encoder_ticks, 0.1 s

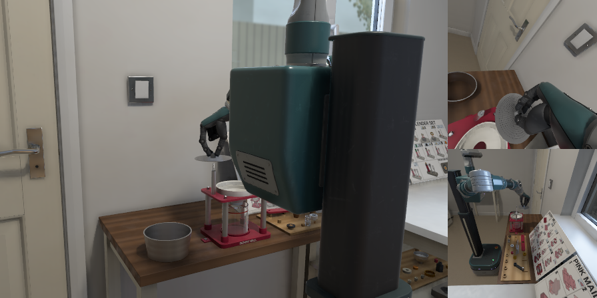R joints 117 49 -116 117 83 -45 33, 510 -67 240, 0 1 -100, 78 63 1, 7, tips 15 34 124, 24 56 125, 6 57 125, -10 43 56, -22 42 51. Torso joints 678. Base. Camera -461 449 445, 86 -49 -18, -49 -87 2
3384,2611,724,3384,2997,1540,2427,7,15,34,124,24,56,125,6,57,125,-10,43,56,-22,42,51,678,0,0,2048

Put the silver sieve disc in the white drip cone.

3433,2700,737,3462,3063,1497,2349,0,16,47,120,22,49,123,6,51,123,-11,43,56,-21,41,51,677,0,0,2048
